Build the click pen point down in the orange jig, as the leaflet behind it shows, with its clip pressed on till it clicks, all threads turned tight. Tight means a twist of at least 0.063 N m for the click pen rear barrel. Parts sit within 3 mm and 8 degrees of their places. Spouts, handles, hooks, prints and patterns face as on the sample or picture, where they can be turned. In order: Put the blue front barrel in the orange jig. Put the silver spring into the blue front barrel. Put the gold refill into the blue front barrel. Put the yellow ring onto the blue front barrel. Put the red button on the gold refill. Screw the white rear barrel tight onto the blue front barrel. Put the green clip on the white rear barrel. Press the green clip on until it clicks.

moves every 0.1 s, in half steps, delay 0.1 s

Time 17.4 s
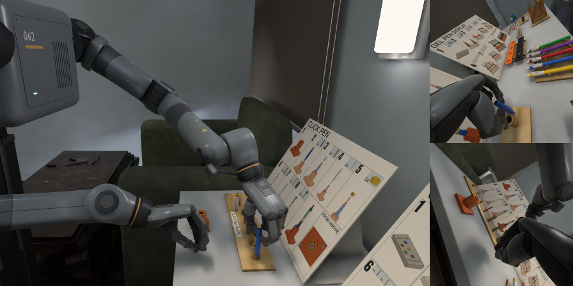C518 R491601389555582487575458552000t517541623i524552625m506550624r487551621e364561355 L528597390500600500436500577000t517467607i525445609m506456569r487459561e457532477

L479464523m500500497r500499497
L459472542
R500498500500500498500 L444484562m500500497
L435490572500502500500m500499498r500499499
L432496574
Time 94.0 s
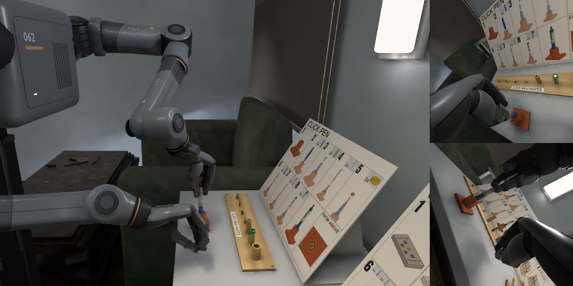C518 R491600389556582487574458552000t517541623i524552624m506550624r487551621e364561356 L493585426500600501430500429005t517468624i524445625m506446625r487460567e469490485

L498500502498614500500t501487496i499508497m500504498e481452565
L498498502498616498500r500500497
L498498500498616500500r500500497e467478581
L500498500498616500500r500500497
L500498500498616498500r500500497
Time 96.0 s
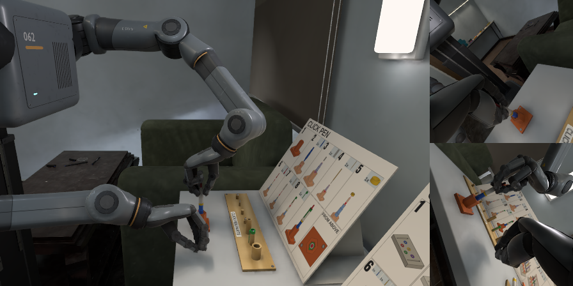C518 R491600389556582487574458552000t517541623i524552624m506550624r487551621e364561356 L493586427500600500592500461002t517464623i524445625m506446624r487458557e470488467

L500500498500608500500e494478473
L499500496500568500500
Lt500490497r500499499
Lt500492498m500502499
Lt499494498i499507497
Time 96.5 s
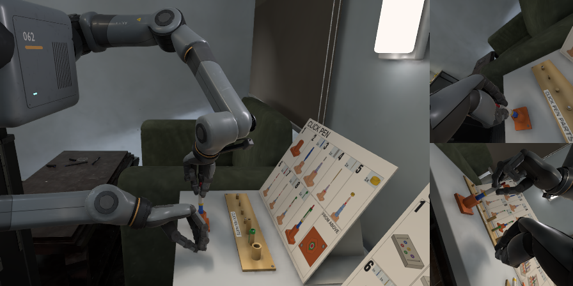C518 R491600389556582487574458552000t517541623i524552624m506550624r487551621e364561356 L493586426499600500542500409002t517464623i524445625m506446624r486458557e469484460

Lt500493498
L500500500i500506498
Lm500502499
Lt500496499i500503499m500501500
L500500500500498500500t500499500i500501500m500501500
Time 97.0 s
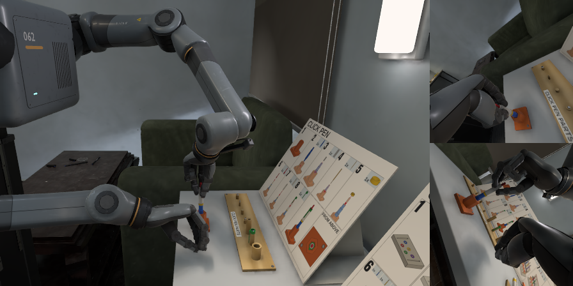C518 R491600389556582487574458552000t517541623i524552624m506550624r487551621e364561356 L493586426500600500542500409003t516465623i524445625m506446624r486457556e469484460

L500500500500494500500t500501500i500499500m500499500
L500500500500492500500t500502500i500499500m500498500
L500500500500494500500t500502500i500498500m500497500
L500500500500494500500t500503500i500498500m500497500
L500500498500472500500t500507500i501490499m500490500r500501503
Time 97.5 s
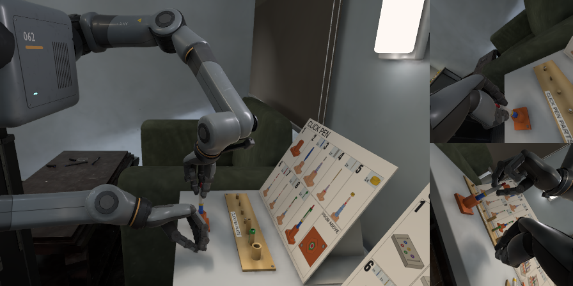C518 R491600389556582487574458552000t517541623i524552624m506550624r487551621e364561356 L493586426500600500546500411008t516467623i524443625m506444624r486457556e469484460

L500500500500430500500r500501505
L500500502500398500500t501503500i501493500m500493500r500501505
L500500502500386500500r500501505
L500500502500384500500r500501505
L500498502500386500500r500501504
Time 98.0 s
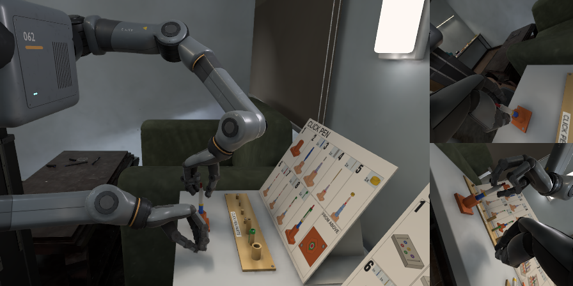C518 R491601389556582487574458552000t517541623i524552624m506550624r487551621e364561356 L493586426500600500592500461023t517473623i525433625m506434624r487458562e470491469

L498498500500384500500r500501503
L498498500500384500500
L500498500500384500500e480480600
L500498500498386500500
L498498500498384500500
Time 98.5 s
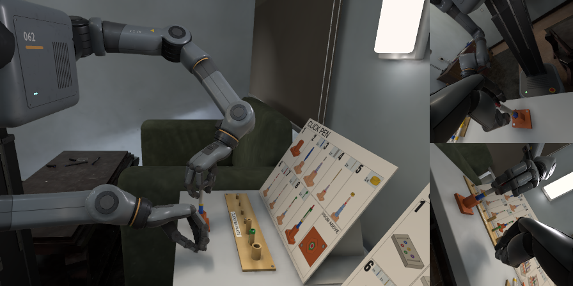C518 R491600389556582487574458552000t517541623i524552624m506550624r487551621e364561356 L493586426500600501577499564023t517473623i525433625m506433624r487460566e467491493

L498498500500384500500
L498498498500384498500
L497500496500384498500
L497498496500384500500
L497498496500384500500e513430450
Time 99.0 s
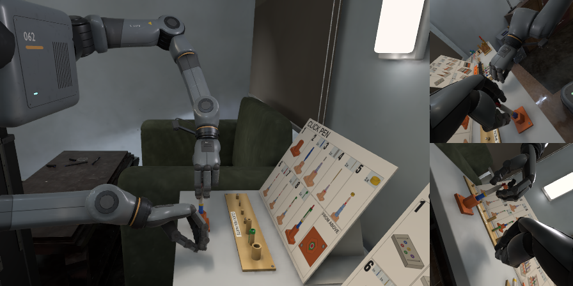C518 R491600389556582487574458552000t517541623i524552624m506550624r487551621e364561356 L492586426499600501478499598023t517473623i525433625m506433624r487460566e460481510

L499498496500384498500e516468453
L500502502502384498500e514526482
L497502506504386499500e515562490
L495502507504384501500
L496502501504386499500
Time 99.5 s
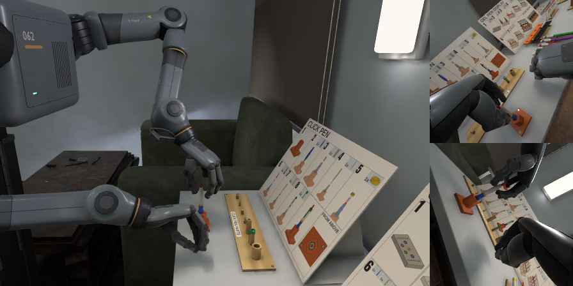C518 R491600389556582487574458552000t517541623i524552624m506550624r487551621e364561356 L493585426499600499403500525023t517473623i525433625m506433624r487460566e464479502

L497500496504384499500e525552430
L497498496504384499500
L498498498502386500500e513550434
L496498501502408502500
L498498498502452502500
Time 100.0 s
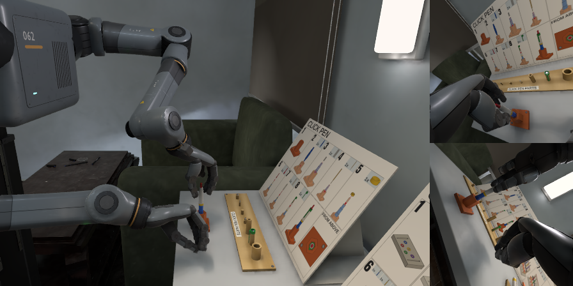C518 R491600389556582487574458552000t517541623i524552624m506550624r487551621e364561356 L493586426500600499433499426023t517473623i525433625m506433624r487460566e469493487

hold
hold
hold
L500500500500504500500t500496500i499505500m500504500
L500500500500506500500
